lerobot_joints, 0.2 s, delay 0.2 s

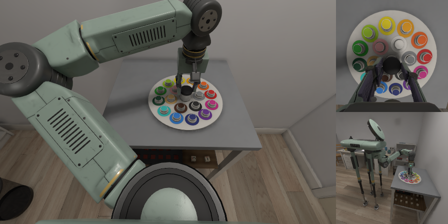R joints -56 109 68 122 68 95 108, 613 -63 871, 12 1 -99, 4 -100 0, 45. Torso joints 504. Base. Head 1 53. Camera 230 1 1225, 60 1 -80, 2 -100 0
{"j1.pos": -56.4, "j2.pos": 109.3, "j3.pos": 68.2, "j4.pos": 121.8, "j5.pos": 68.4, "j6.pos": 95.2, "j7.pos": 107.7, "grip.pos": 38, "t1.pos": 504.0, "forward.pos": 0.0, "left.pos": 0.0, "turn_left.pos": 0.0, "pan.pos": 0.9, "tilt.pos": 53.0}

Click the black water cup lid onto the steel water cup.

{"j1.pos": -56.3, "j2.pos": 107.9, "j3.pos": 70.5, "j4.pos": 123.2, "j5.pos": 70.7, "j6.pos": 93.7, "j7.pos": 107.1, "grip.pos": 30, "t1.pos": 503.6, "forward.pos": 0.0, "left.pos": 0.1, "turn_left.pos": 0.0, "pan.pos": 0.8, "tilt.pos": 53.0}
